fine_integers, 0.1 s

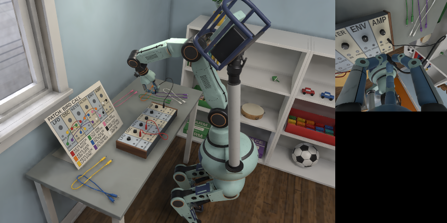R 344 -198 941, -44 -25 -86, -74 -44 51, 12, tips 0 -20 148, 12 3 147, -10 2 146. Base. Camera 166 1193 1787, 6 -81 -58, -99 -12 7
34430,-19845,94124,23138,-13132,-3745,1232,0,-1974,14777,1209,300,14704,-1011,185,14596,0,0,0

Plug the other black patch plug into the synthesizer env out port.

29856,-16924,92601,22385,-11537,-4316,0,0,-1843,14745,-385,-120,13932,609,-250,13733,-2,0,0
